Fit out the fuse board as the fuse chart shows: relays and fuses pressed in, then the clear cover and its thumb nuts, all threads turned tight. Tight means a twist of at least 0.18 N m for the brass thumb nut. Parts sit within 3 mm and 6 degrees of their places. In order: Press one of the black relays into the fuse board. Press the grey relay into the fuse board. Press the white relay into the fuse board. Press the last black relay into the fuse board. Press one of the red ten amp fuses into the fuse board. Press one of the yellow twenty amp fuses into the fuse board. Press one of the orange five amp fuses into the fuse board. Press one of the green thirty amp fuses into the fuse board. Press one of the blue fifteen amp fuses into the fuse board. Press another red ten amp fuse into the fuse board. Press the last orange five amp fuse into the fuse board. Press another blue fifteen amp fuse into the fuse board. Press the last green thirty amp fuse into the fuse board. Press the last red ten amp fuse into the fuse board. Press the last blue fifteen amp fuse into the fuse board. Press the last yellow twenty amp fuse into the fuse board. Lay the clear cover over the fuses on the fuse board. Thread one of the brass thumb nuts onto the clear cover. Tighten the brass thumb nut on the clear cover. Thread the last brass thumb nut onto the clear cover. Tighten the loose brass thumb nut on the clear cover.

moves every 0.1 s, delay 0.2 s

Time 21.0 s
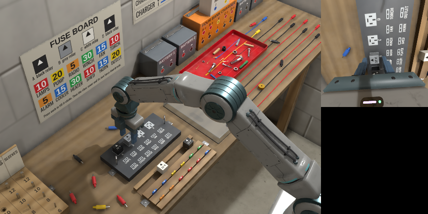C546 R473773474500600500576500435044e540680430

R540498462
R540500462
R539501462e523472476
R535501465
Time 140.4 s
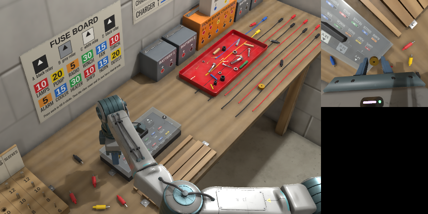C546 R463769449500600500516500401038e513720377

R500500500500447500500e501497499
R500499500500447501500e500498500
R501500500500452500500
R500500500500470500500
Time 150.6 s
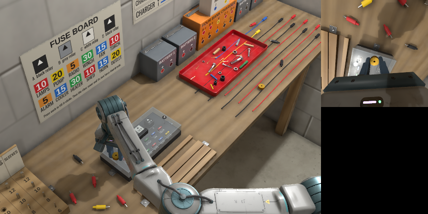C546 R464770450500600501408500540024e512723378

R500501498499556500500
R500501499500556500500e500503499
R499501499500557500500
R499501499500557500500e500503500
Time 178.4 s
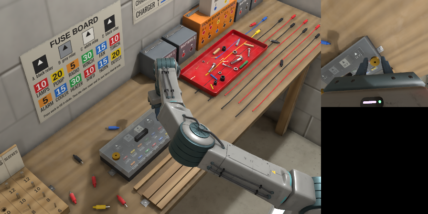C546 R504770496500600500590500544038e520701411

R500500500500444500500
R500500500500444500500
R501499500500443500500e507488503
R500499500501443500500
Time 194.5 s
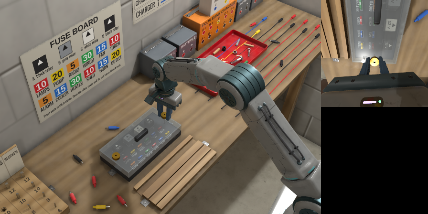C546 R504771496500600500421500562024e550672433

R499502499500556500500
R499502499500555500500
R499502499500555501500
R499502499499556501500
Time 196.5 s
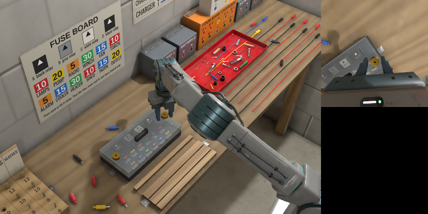C546 R504771496500600500593500536038e531683418

R500501501500448500500
R501501501500446500500
R501501500500446500500
R502501500500446500500
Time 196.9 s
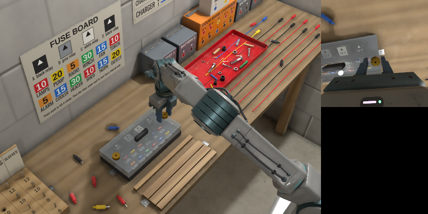C546 R504771496500600500563500578038e534680420

R502501501500446500500
R501501501500447500500e509494508
R500501500500447500500
R500501500500447500500
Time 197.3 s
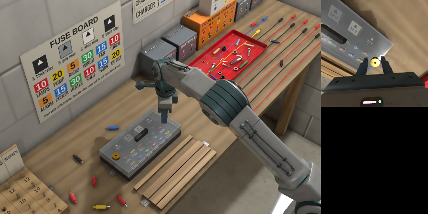C546 R504771496500600500488500599038e540676424

R500501500500446500500
R500501501501446500500
R499501500500447500500
R500501501500447500500
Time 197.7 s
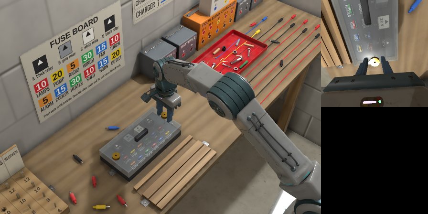C546 R504771496500600500422500562038e544674428

R501501502500447500500
R501501501500447500500
R500500501501447500500
R500500500500446500500
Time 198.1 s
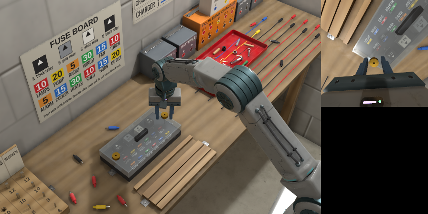C546 R504771496500600500401500488038e549672432

R500501500500446500500
R500500500500447500500
R501500500500447500500
R501500500500447500500
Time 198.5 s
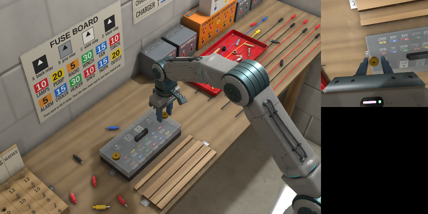C546 R504771496500600500438500421038e554671437

R500500500501447500500
R500500500501447500500
R501500500500447500500
R501500501500447500500
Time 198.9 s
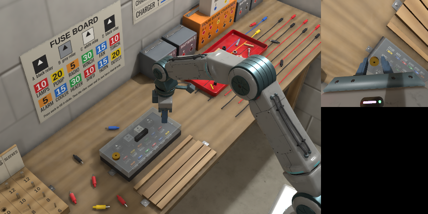C546 R504771496500600500512500401038e559671442

R500500501500447500500
R499500500500452500500
R500500500500471500500
R500500500501490500500
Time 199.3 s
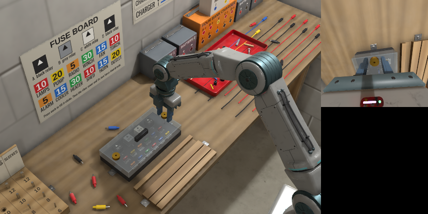C546 R504771496500600500578500438038e564671446

hold
R500500499500500500500
hold
hold
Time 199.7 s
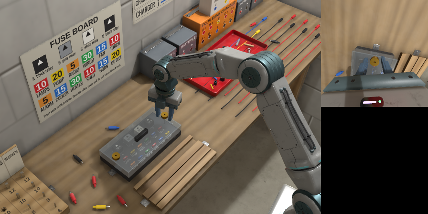C546 R504771496500600500592500460038e565672448

R500500500500500500462
hold
hold
hold
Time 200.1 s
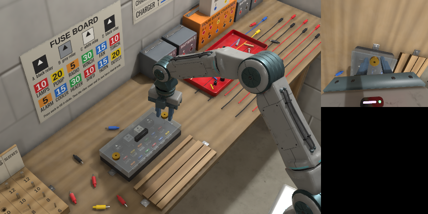C546 R504771496500600500592500461024e566672448

R500500500500505500500
R500500500500525500500
R500500500500544500500
R500500500500553501500
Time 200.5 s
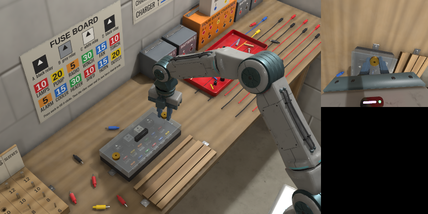C546 R504771496500600500589500454024e565672448

R500500500500554501500
R500500500500554500500
R500500500500554500500
R500500500500555501500
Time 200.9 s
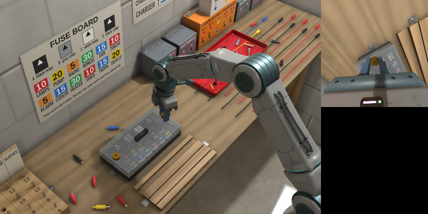C546 R504771496500600500533500406024e561671443

R500500499500555501500
R500501499500555500500
R500501499499555500500
R500501499500555500500
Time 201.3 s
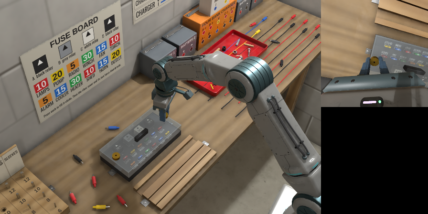C546 R504771496500600500455500411024e556671439

R500501499500554500500
R500501499500554500500e486504487
R500501499500554501500
R500501499500555501500
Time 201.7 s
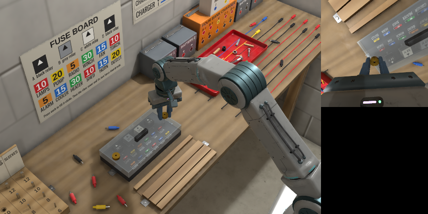C546 R504771497501600500405501470024e551671434

R499501499499555500500
R499501498499555501500
R499501498500554501500
R499501498500554500500
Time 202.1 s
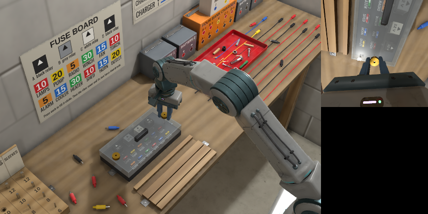C546 R504771497500600500412500548024e546673430

R499501499500555500500
R499501499500555501500
R499501499500554501500
R499501499500554500500
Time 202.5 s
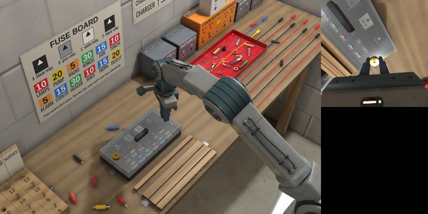C546 R504771496500600500474500596024e541676425

R499501499500549500500
R499501499500530500500
hold
hold
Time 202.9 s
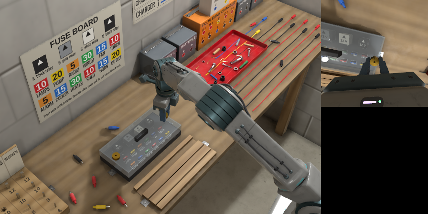C546 R504771496500600500539500592024e536679422

R499501499500503500500
R499501499500518500500
R499501499500531501500
R499501499500524501500
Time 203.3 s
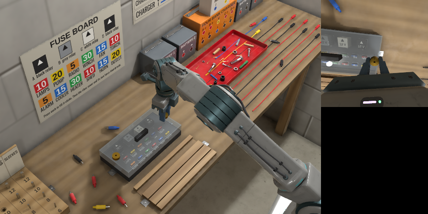C546 R504771496500600500551500586024e536679421

hold
hold
R499501499499501500500
hold
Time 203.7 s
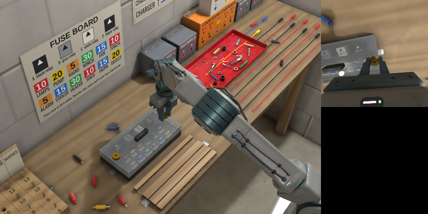C546 R504771496500600500572500570024e534681420

hold
R499501499500501500516
hold
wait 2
R500499500
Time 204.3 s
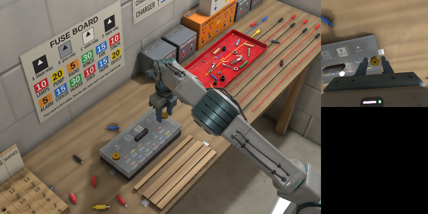C546 R504771496500600500572500569040e534681420

R500488500e500497497
R501474500
R503458497
R506448494
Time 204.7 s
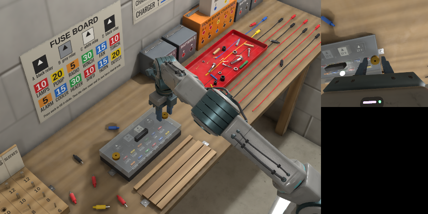C546 R504768496500600500572500569040e534680419

R512446488
R518451480
R527464471
R534477464
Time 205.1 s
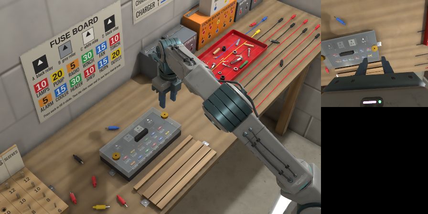C546 R508747492500600500572500569040e540671414

R538489460
R538497460
R532500465
R524501474
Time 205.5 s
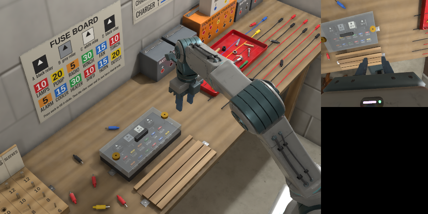C546 R522738477499600500572500569040e552656401

R513501486
hold
hold
hold
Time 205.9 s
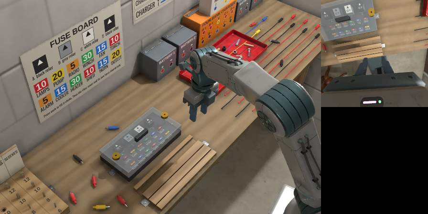C546 R531738468499600500572500569040e564648393

R501500500
hold
hold
hold
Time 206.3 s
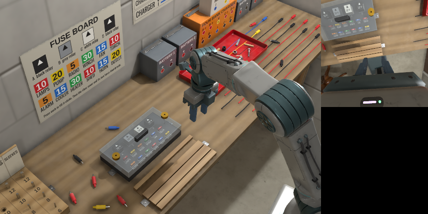C546 R531738468500600500572500569040e564648393

hold
hold
hold
hold
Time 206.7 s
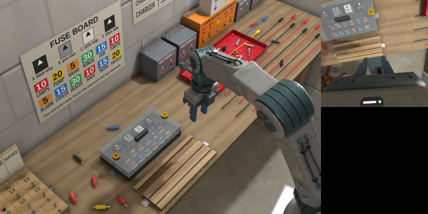C546 R531738468500600500572500569040e564648393

done
